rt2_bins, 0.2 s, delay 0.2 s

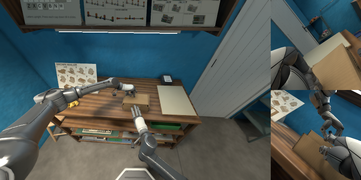R 484 2 846, 55 16 -82, 79 23 58, 41, tips 30 105 101, 29 155 104, 2 169 106, -19 153 109. L 679 18 921, 6 -34 -94, -15 93 -34, 0, tips 22 -47 87, 19 -51 134, 7 -47 81, -11 -43 72. Base. Head 1 43. Camera 138 2 1506, 73 1 -69, 1 -100 0

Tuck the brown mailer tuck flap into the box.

0 126 94 146 128 128 128 157 128 128 128 128 128 128 128 128 128 128 128 128 128 128 125 128 128 128 255 128 128 128 127 127 128 128 128 128 128 128 128 128 128 128 128 128
